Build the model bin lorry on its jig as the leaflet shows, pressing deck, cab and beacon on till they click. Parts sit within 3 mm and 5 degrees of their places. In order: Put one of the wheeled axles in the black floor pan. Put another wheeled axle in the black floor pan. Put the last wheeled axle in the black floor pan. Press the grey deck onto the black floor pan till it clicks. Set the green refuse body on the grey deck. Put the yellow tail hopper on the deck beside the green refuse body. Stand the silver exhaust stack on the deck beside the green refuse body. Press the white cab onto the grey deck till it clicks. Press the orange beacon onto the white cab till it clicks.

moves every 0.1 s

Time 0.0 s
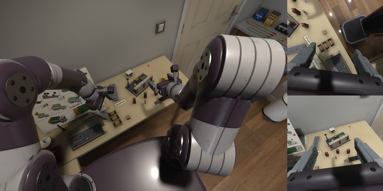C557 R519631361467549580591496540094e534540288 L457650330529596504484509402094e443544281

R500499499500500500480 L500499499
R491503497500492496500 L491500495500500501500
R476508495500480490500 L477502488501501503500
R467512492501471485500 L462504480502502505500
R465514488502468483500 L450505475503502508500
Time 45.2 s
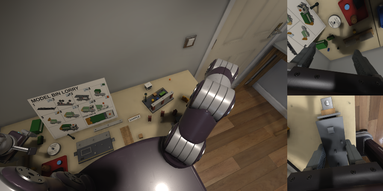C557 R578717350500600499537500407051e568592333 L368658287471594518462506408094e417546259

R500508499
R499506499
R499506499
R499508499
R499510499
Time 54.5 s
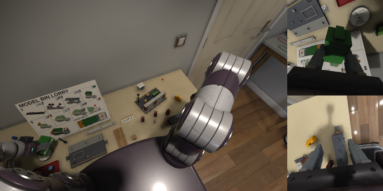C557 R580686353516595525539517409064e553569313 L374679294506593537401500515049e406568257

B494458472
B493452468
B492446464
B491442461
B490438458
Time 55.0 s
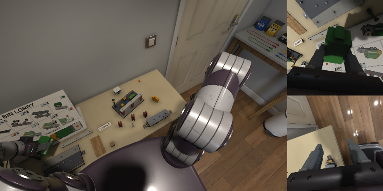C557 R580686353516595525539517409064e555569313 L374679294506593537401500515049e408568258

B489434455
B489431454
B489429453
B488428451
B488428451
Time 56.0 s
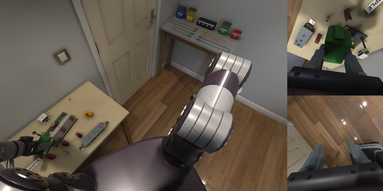C557 R579686352516596525539517409064e554569312 L373678294505593536401500515049e406568258

R499498498500500500500 B491442461
B492446464
R499499498 B493452467
B494457471
B495464476
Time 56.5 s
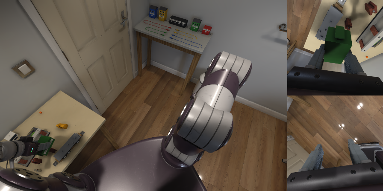C557 R579686352515596525539517409064e551569313 L373678294505593537401500515049e404568257

B496470480
B497478485
B498485490
B499493495
hold
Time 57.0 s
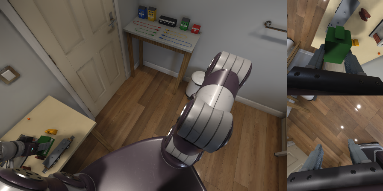C557 R579686352515596525539517409064e553568313 L373678294505593537401500515049e405568258

hold
hold
hold
hold
L493511503500507500500
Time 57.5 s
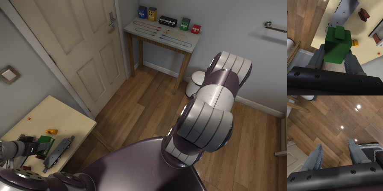C557 R580686353516596525539517409064e554569313 L374678294505593537401500515049e407568258

L484524506500516500500
L478535508501523500500
L478539508502525500500
L485536505502518500500
L494528502501508500500
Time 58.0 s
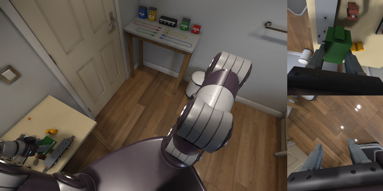C557 R580686353516596525539517409064e555569313 L365696298520592534412501548049e392587263

L499515500501503501500
L501504499
hold
hold
hold
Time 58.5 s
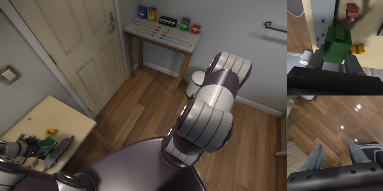C557 R580686353516596525539517409064e554569313 L364700298520592534414500550049e390591264

hold
hold
L500499500
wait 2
L500499499
hold
L504500494500499500500
L511501486500498500500
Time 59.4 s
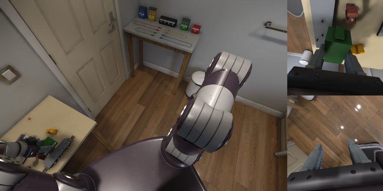C557 R580686353516596525539517409064e555569313 L364700298520592534414500550049e390591264

L515501479
L516502477500499500500
L513504482500499500500
L508507490
L503507496
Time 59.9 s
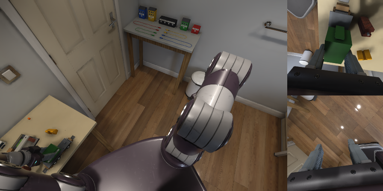C557 R580686353516596525539517409064e554569313 L370702289519592535412500548049e393589259

L500504499
L500503500
L501503500
L501504499
L500504499
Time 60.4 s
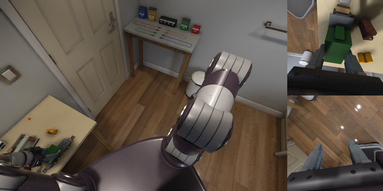C557 R580686353516596525539517409064e554569313 L371705289519592534412500548049e392591259

L500505499
L500504499
L500502499
hold
hold
L501500499500500500513
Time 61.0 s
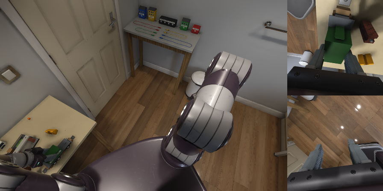C557 R580686353516596525539517409064e554569313 L371707288519592534412500548049e391593259

hold
hold
hold
L500492500
L500480500
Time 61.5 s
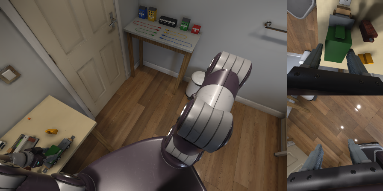C557 R580686353516596525539517409064e555569313 L371706288519592534412500548062e392592259

L498467502499499500500
L496457507498497500500
L490461519496493501500
L482475534494489501500
L476488546492485501500
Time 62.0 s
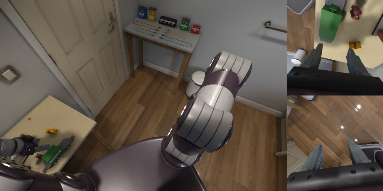C557 R580686353516596525539517409064e554569314 L366688297514594531408501539062e396579264

L472497551491483502500
L471503551492482503508
L473507549493483503500
L478514540495486503500
L485525527496490503500
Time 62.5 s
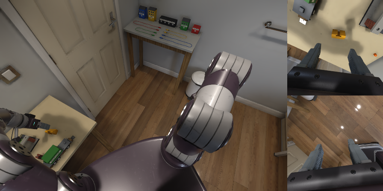C557 R580686353516596525539517409064e554569313 L352692323503598518400501508070e392587281

L492530514498494502500
L497528504
L500519499
hold
L501501499
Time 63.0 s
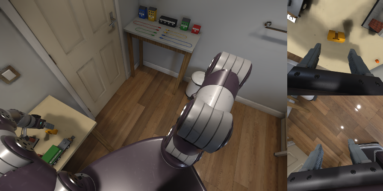C557 R580686353516596525539517409064e555569313 L351703325501599517400500504070e390598285

hold
hold
L500509500
L500519500
L501525499
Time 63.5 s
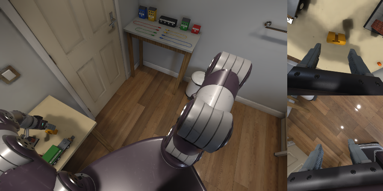C557 R580686353516596525539517409064e554569313 L351708326501599517400500504070e389601286

L501525499
L500520499
L500514499
L501507499
hold
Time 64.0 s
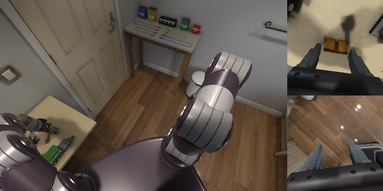C557 R580686353516596525539517409064e554569313 L351717326501599517400500504070e388610287

hold
L500499499500501500460
L500499499500501500460
L500499499500500500460
L501499499500499500490
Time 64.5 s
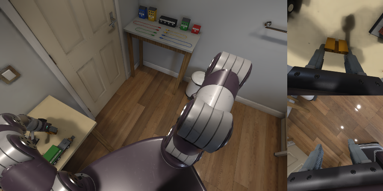C557 R580686353516596525539517409064e554569313 L351717326501599517400500505049e388610287

L501499499500500500490
L501499499500500500490
hold
hold
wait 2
L500483500
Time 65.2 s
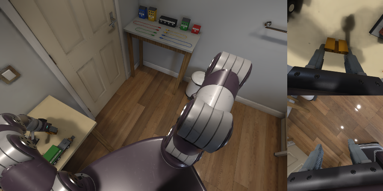C557 R580686353516596525539517409064e554569313 L351717325501599517400500505049e388610287

L500467499500499500500
L501454496499494499500
L502451492498487498500
L504457486497477497500
L505469479496468496500
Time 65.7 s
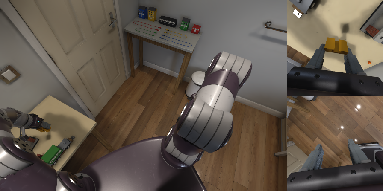C557 R580686352516596525539517409064e554569313 L351697324500599516400501491049e391591284

L505481476496463496500
L505489474495463497500
L505494474495463497500
L506497474496462498500
L506498475496462499500
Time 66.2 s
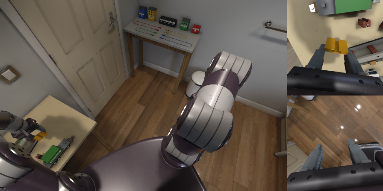C557 R580686353516596525539517409064e555569313 L354690310497600507433503426049e393581279

L506498476496463499500
L506499476496463500500
L505499476497463501500
L505499476497463502500
L505499476497463502500
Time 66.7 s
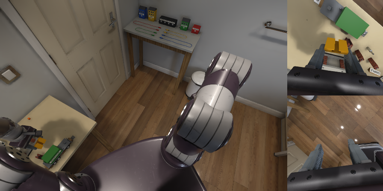C557 R580686353516596525539517409064e554569313 L356690299495600500488499401049e395577275

L505499475497463502500
L506499474497462503500
L506498474498462504500
L506499473498463505500
L507500469498463505500
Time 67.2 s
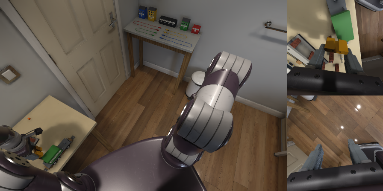C557 R580686353516596525539517409064e554569313 L359690284492599490560497420049e397575271

L507503468498465505500
L507509474498473504500
L505514481499482503500
L502510490499491502500
hold
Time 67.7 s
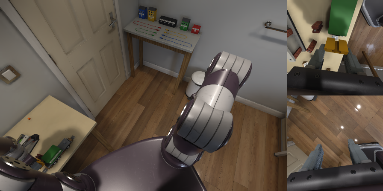C557 R580686353516596525539517409064e554569313 L362694272492599485587500451049e397578266

hold
hold
L502503501501500500500
L503507502502500500500
L502507501
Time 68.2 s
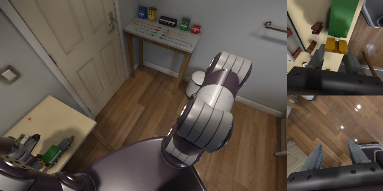C557 R580686353516596525539517409064e554569313 L362696273491599486588501452049e397579267

L501503501
L501501501
L501500501
L501501500
L500502500
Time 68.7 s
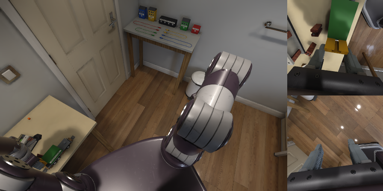C557 R580686353516596525539517409064e554569313 L363697274491599486588501452049e397580267

L500504500
L500506500
L501508499
L501510499
L500511499
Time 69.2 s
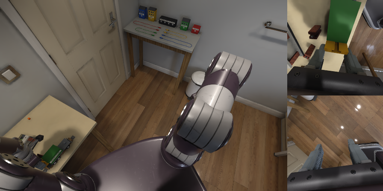C557 R580686353516596525539517409064e554569313 L363701274491599486588501452049e396583268

L500513499
L500512499
L501510500
L501506500
L501504499
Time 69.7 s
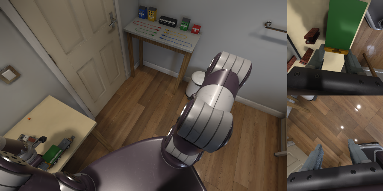C557 R580686353516596525539517409064e554569313 L363707274491599486588501452049e394588269

L500503499
L500502500
hold
hold
L500500499500500500513
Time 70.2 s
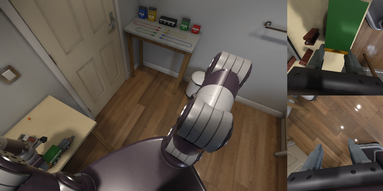C557 R580686353516596525539517409064e554569313 L363708274491599486588501452049e394589269

hold
hold
hold
L501497499
L500486499
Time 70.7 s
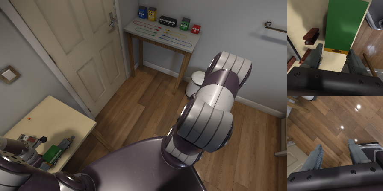C557 R580686353516596525539517409064e554569313 L363708274491599486588501452062e394589269

L498474497500502500500
L489471488500513501500
L479475478499524502500
L473485472498530503500
L471495471497532503500
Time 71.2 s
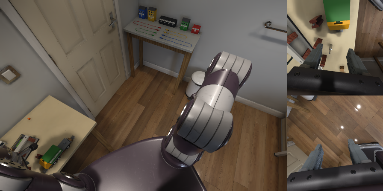C557 R580686353516596525539517409064e554569313 L353696265483598489566503425062e394579262

L472507472496531503500
L475515475495527503465
L484520484497517503500
L494521494499507502500
L499514499
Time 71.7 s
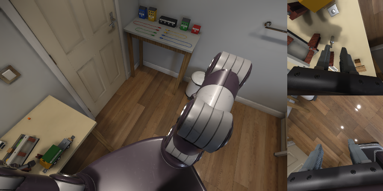C557 R580686353516596525539517409064e555569313 L345705256476597491538500407027e390587255

hold
hold
hold
hold
hold
L498508503
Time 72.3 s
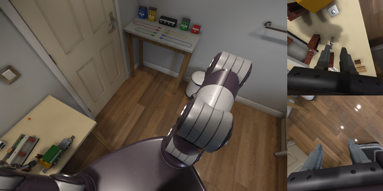C557 R580686353516596525539517409064e554569313 L345705256476597490538500407027e390588255

L496516507
L496524506
L498526502
L501522500
L502515499
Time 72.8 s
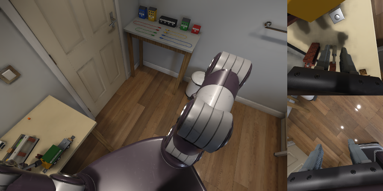C557 R580686353516596525539517409064e555569313 L344718258476597490538500407027e388599257

L501507499
L501502500
hold
hold
L500499499
L500499499500500500473
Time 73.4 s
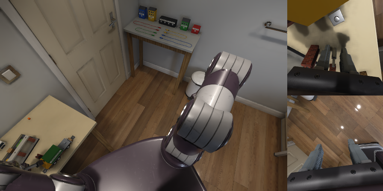C557 R580686353516596525539517409064e554569313 L344719258476597490538500407027e388602257

hold
hold
hold
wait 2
L500484500
L500467500
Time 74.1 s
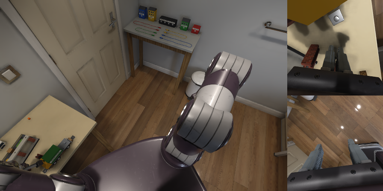C557 R580686353516596525539517409064e555569313 L344719258476597490538500407011e388599257

L501451499
L501441499
L501435499
L501433500500498499500
L505434504500493499500
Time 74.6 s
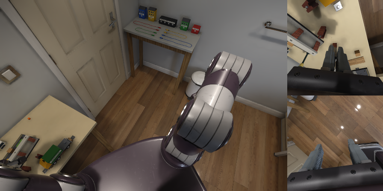C557 R580686353516596525539517409064e554569313 L343690258475596491538501407011e393572255

L511438511500489498500
L524453525500486498500
L536471538500484498500
L543487545500482499500
L546496549501481499500
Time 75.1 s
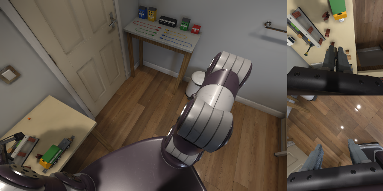C557 R580686353516596525539517409064e554569313 L357665273479597485561501421011e409557262

L547500549501482499500
L546503548501482499500
L542516544501482499500
L536532537500484499500
L523549523500488499500
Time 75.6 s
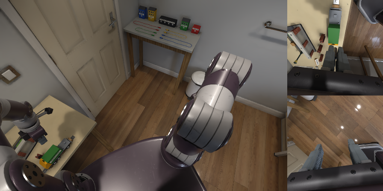C557 R580686353516596525539517409064e554569313 L379672297485597479583500444011e415562277

L510560510501491500500
L503560502
L501554499501498500500
L501543498
L502532498501500501500
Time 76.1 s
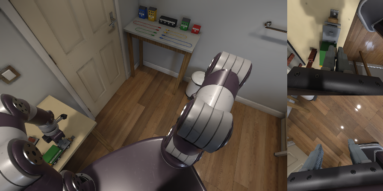C557 R580686353516596525539517409064e554569313 L382700300488597477588499452011e409583288

L501517499
hold
hold
hold
L498501495
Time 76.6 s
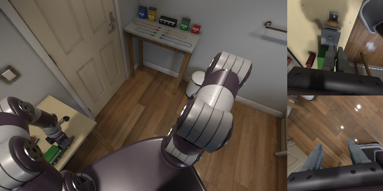C557 R580686353516596525539517409064e554569313 L382705300487597478588501452011e408587289

L496503491
L496504493
L498504496
L500503498
L501503499
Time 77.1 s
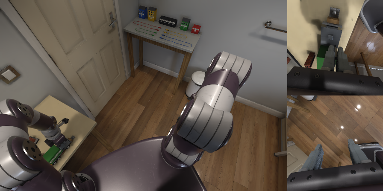C557 R580686353516596525539517409064e554569313 L381707298487597478588501452011e407588288

L500503499
L500504499
L500505499
L500505499
L500505499
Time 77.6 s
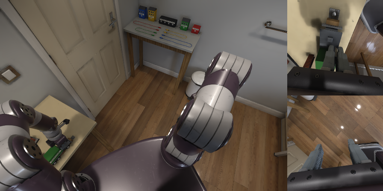C557 R580686353516596525539517409064e554569313 L381710298487597478588501452011e406591289

L500504499
L500502499
L500501499
hold
hold
L500501499500500500513
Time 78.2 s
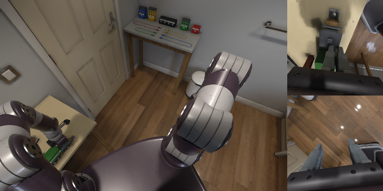C557 R580686353516596525539517409064e554569313 L380711298487597478588501452011e406592289

hold
hold
hold
hold
hold
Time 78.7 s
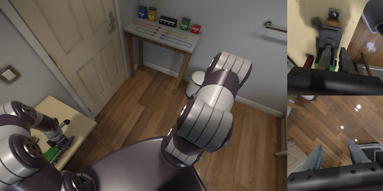C557 R580686353516596525539517409064e554569313 L381711298487597478588501452024e406592289

L500497499
L500486499
L499472500500501500500
L493461502501507499500
L486456506501514497500
